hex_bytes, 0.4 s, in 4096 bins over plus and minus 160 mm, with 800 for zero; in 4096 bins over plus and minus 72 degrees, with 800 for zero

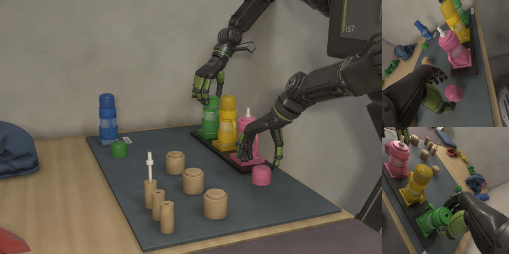R 66 326 1439, -3 100 0, -67 -2 -74, 46, tips 14 16 124, 22 77 125, 4 78 125, -12 70 122, -28 87 110. L 178 398 1069, 0 100 0, 78 0 -63, 62, tips 15 -8 124, 21 -85 126, 4 -85 126, -13 -86 122, -28 -88 109. Base. Camera 470, 0 28 96, 100 1 0

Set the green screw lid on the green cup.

8078028027FB7FC953AC28008008008008008008008008008008008008008008008008008008008008005AF800800800800800800800800800800800800800800800800800800
